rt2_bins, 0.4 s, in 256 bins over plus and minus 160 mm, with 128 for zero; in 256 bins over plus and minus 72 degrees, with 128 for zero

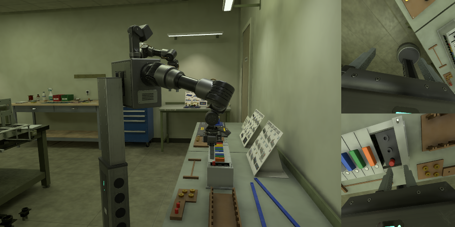R 307 -411 167, 1 0 -100, -63 -78 0, 29. L 521 362 477, 0 0 -100, 0 -100 0, 110. Base. Camera -549 -1492 605, 48 86 -15, 87 -49 -2

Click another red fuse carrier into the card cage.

0 61 98 133 128 128 128 189 128 128 128 128 128 128 0 128 128 128
